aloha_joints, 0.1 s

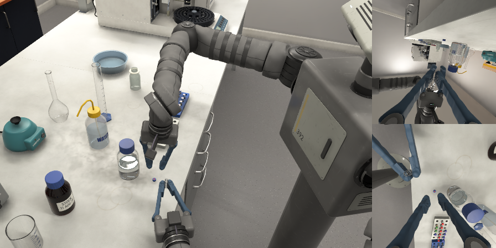R joints 94 36 -95 111 123 -111 33, 489 -148 116, 7 -11 -99, 97 -21 9, 22. L joints 37 35 -60 99 -53 45 -101, 471 -62 107, 0 -100 0, 100 0 0, 4. Camera 564 518 860, -18 -73 -66, -98 19 5
[0.654, 0.619, -1.041, 1.720, -0.927, 0.782, -1.759, 0.03, 1.640, 0.632, -1.663, 1.934, 2.141, -1.938, 0.579, 0.17]

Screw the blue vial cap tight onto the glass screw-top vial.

[0.654, 0.619, -1.041, 1.719, -0.927, 0.783, -1.759, 0.00, 1.498, 0.660, -1.616, 1.943, 2.012, -2.004, 0.111, 0.17]
